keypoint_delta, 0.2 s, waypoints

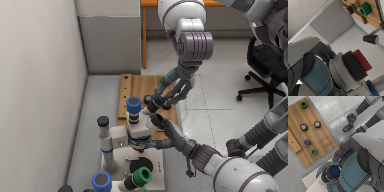R 65 701 704, -65 75 -14, 65 64 42, 53, tips 21 21 153, 33 94 154, 9 94 154. L -9 827 654, -99 -10 3, -3 0 -100, 81, tips 21 -7 153, 34 -109 155, 9 -109 154. Base. Camera 1893, 0 70 71, 100 0 0

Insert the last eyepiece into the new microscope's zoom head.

R481486538522531514531511507t500500500i501499500m500500500 L500499499500502517500502487t502472498i500513500m501513499 B500500500
